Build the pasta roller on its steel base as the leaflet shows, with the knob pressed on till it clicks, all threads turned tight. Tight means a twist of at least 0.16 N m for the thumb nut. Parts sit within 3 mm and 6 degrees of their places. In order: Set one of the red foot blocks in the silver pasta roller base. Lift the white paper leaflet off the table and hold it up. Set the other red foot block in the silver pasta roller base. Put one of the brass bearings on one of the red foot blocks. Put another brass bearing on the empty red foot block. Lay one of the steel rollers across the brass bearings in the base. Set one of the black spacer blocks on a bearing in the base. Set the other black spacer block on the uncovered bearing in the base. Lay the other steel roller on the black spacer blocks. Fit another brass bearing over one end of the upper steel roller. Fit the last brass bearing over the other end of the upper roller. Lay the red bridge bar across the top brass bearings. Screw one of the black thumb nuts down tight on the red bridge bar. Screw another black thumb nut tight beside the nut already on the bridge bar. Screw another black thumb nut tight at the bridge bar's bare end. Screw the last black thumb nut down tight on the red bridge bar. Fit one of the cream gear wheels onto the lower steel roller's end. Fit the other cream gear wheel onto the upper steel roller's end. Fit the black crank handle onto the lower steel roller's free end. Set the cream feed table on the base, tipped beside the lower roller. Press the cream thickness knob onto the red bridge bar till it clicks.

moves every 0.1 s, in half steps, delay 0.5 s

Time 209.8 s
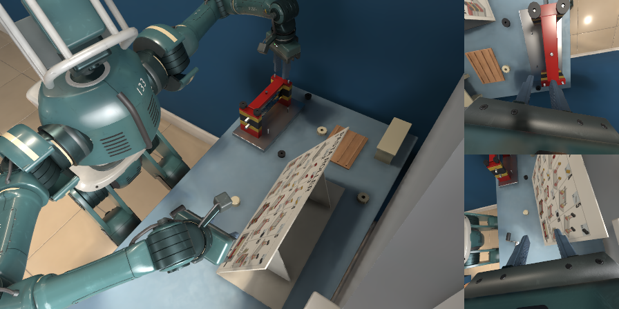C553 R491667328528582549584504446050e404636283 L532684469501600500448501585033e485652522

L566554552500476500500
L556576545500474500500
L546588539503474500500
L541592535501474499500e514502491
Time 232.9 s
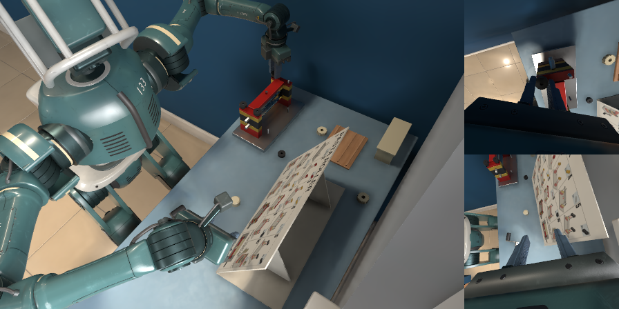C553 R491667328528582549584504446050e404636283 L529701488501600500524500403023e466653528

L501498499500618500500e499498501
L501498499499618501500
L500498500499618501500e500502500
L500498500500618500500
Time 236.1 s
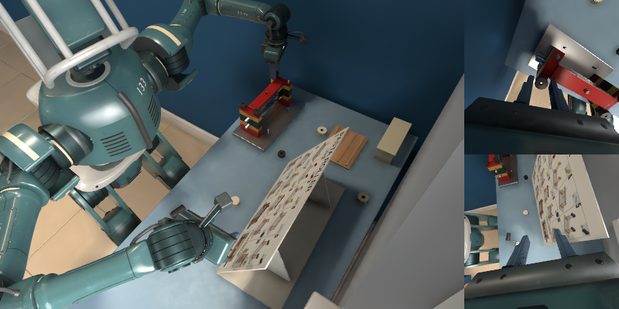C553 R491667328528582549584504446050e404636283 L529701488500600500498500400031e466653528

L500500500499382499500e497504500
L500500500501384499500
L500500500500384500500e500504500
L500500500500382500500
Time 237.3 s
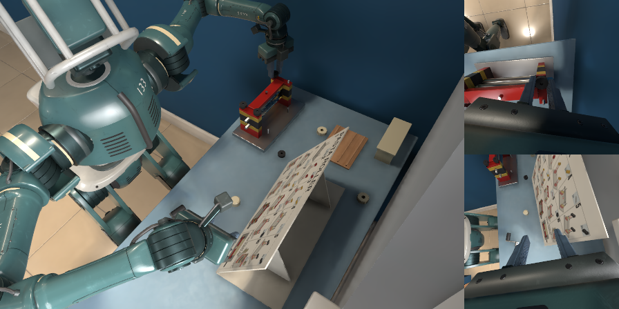C553 R491667328528582549584504446050e404636283 L529701488500600500594500534023e466653528

L500500500501618501500e504502498
L500500500501618501500
L500500500500616503500e503500500
L500500500500616503500
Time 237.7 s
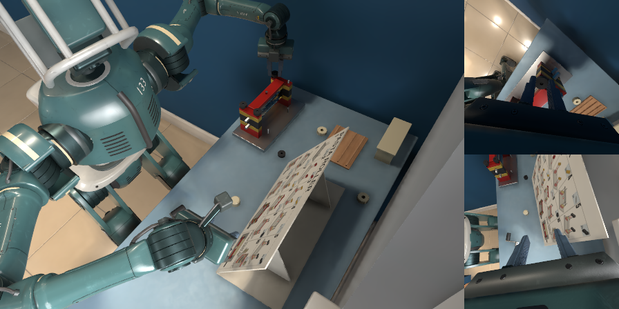C553 R491667328528582549584504446050e404636283 L529701488501600500586499448023e466653528

L500500500500618500500e500496500
L500500500500618500500e501502499
L500500500500618500500
L500500500499618501500e500500500
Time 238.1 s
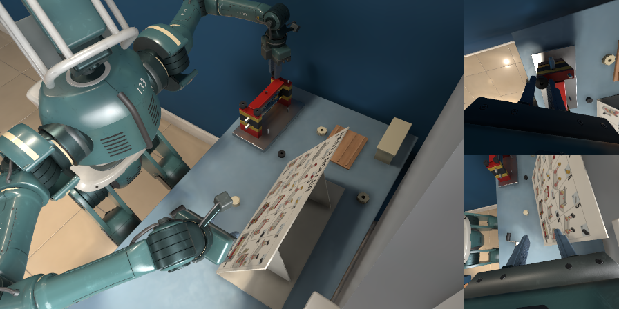C553 R491667328528582549584504446050e404636283 L529701488500600500514500401023e466653528

L500500500499618501500
L500500500500618500500e500498500
L500500500500618500500
L500500500500618503500e503502500
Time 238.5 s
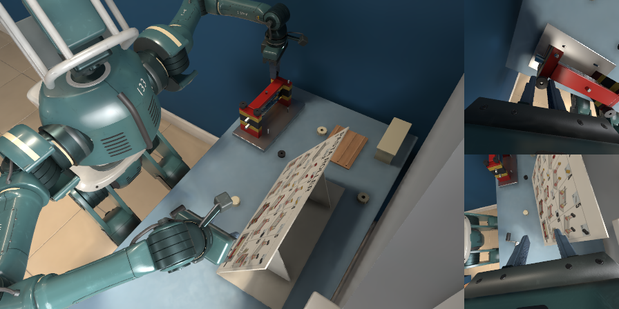C553 R491667328528582549584504446050e404635283 L529701488500600500440500420023e466653528

L500500500501618501500
L500500500500618500500e501502499
L499500499500618503500
L499500499501618501500e504500498
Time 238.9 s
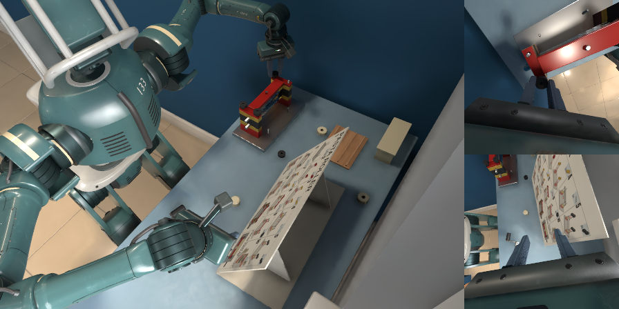C553 R491667328528582549584504446050e404636283 L529701488501600500400501496023e465652528

L499500499501618501500
L500500500500618503500e503500500
L500498500501610501500
L500498500500568500500
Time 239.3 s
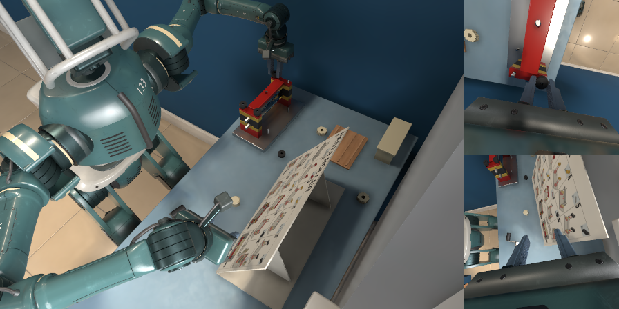C553 R491667328528582549584504446050e404635283 L529701488501600500435501576023e466652528

hold
hold
L500498500500500500500
L500498500500492500510
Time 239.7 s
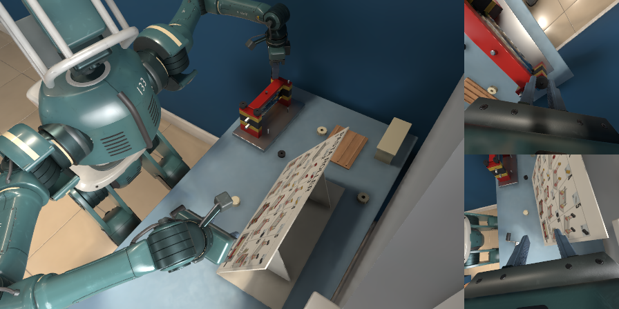C553 R491667328528582549584504446050e404635283 L529701488500600500527500596023e466652528

L500498500500452500508e504502498
L499500499500410500500
L500500500500390500500e500502500
L500500500500386500500
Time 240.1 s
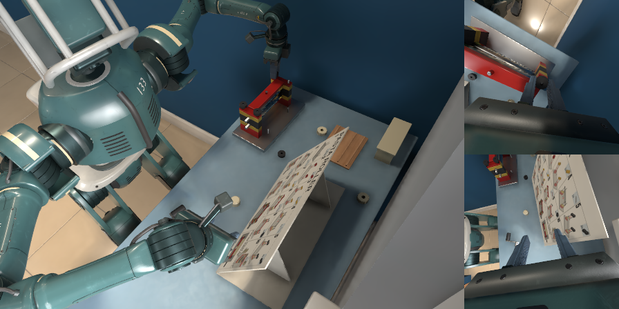C553 R491667328528582549584504446050e404635283 L529701488500600500536500593023e466652528

L500502500500386500500e500502500
L500500500500386500500e500504500
L500500500500384500500e500504500
L500500500500384500500
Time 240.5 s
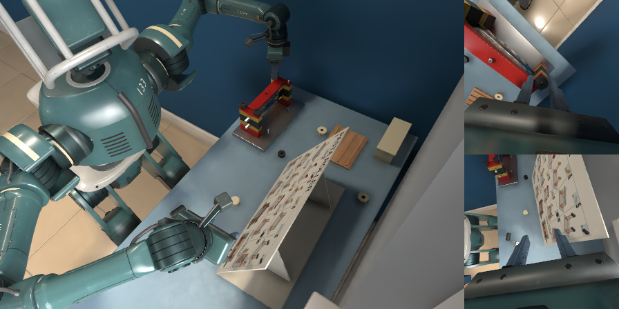C553 R491667328528582549584504446050e404636283 L529701488500600500491500600031e466652528

L500500500501386499500e501506499
L500500500501386499500
L500500500500386500500
L500500500500386500500e499500501
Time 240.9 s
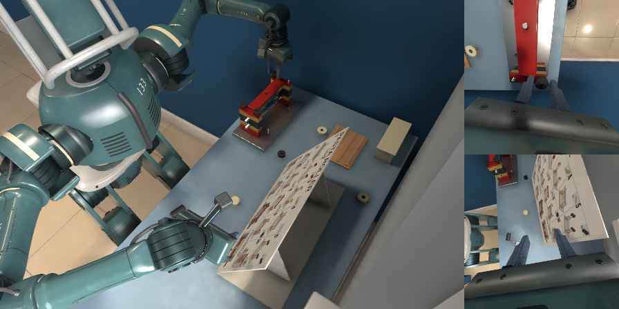C553 R491667328528582549584504446050e404636283 L529701488500600500418500557031e466652528

L500500500500386500500
L500500500500384500500e500506500
L500500500501384499500
L500500500501402499482e501504499
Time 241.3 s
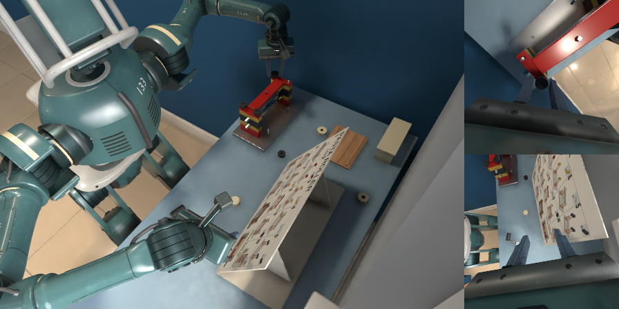C553 R491667328528582549584504446050e404635283 L529701488500600500403500474031e466652528

L500500500500482500500
L500500500500566500500
L500500500500604500500e500498500
L500500500499612501500
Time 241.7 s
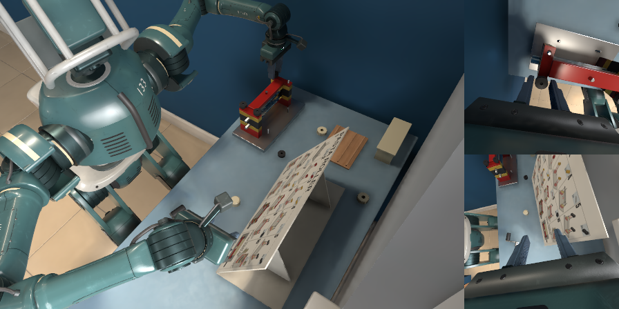C553 R491667328528582549584504446050e404636283 L529701488500600500458500409031e466653528

L500500500499612501500e500502500
L500500500500612500500
L500500500500612500500e501504499
L500500500500614500500
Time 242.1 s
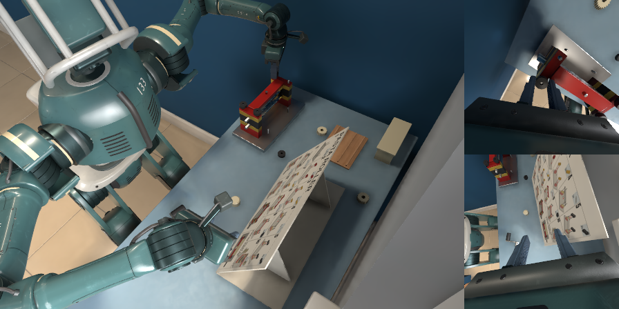C553 R491667328528582549584504446050e404636283 L529701488500600500453501412025e466652528

L500500500500614500500e501502499
L500500500500616500500
L500500500500616503500
L500500500501606501500e503498500
